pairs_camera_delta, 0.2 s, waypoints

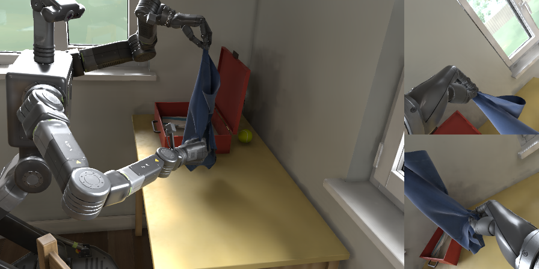R -31 24 1386, -10 -25 96, 99 3 11, 0, tips 21 63 116, 21 85 129, 4 43 124, -13 69 122, -27 71 110. L 13 -291 1312, 51 78 36, -86 42 29, 0, tips 15 -42 124, 24 -48 125, 5 -48 126, -13 -47 122, -28 -49 109. Base. Camera 818, 8 -90 -43

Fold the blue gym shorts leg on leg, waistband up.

R: position x=+0 y=+0 z=+0 thumb thumb_x=-3 thumb_y=+3 thumb_z=-1 index index_x=+0 index_y=+3 index_z=-1 middle middle_x=+1 middle_y=-3 middle_z=-2 ring ring_x=+0 ring_y=+0 ring_z=+0 little little_x=+0 little_y=+0 little_z=+0 | L: position x=+0 y=-1 z=+0 thumb thumb_x=+3 thumb_y=-25 thumb_z=-12 index index_x=-5 index_y=+14 index_z=-7 middle middle_x=+0 middle_y=+8 middle_z=-4 ring ring_x=+0 ring_y=-1 ring_z=+0 little little_x=+0 little_y=+0 little_z=+0
